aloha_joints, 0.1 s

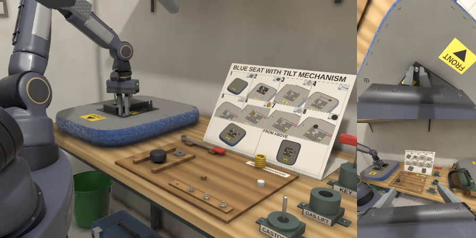R joints 28 -22 -22 100 44 95 79, 283 -345 416, 62 67 -41, 75 -66 5, 110. L joints 47 14 12 106 -25 51 -139, 344 458 85, 0 0 -100, -88 47 0, 14. Torso joints 428. Base. Camera 248 -724 391, 24 93 -28, 97 -25 0
[0.821, 0.252, 0.218, 1.844, -0.439, 0.893, -2.425, 0.13, 0.483, -0.384, -0.392, 1.740, 0.769, 1.665, 1.384, 1.00, 0.428, 0.000, 0.000, 0.000]

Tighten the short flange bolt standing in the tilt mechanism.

[0.779, 0.249, 0.168, 1.840, -0.420, 0.892, -1.970, 0.13, 0.483, -0.385, -0.391, 1.738, 0.769, 1.666, 1.386, 1.00, 0.427, 0.000, 0.000, 0.000]
